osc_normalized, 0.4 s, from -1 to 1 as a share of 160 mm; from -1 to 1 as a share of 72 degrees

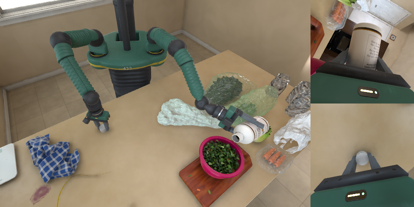R 557 -156 17, 0 0 -100, -26 -97 0, 41. L 780 580 221, 65 75 -10, -12 23 97, 84. Base. Camera 1144 103 875, -66 6 -75, 9 100 0

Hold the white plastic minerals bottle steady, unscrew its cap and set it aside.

[0.000, -0.002, 0.003, -0.002, 0.001, 0.000, -0.24, 0.000, 0.003, -0.001, 0.009, 0.008, 0.000, -0.34, 0.000, 0.000, 0.000]
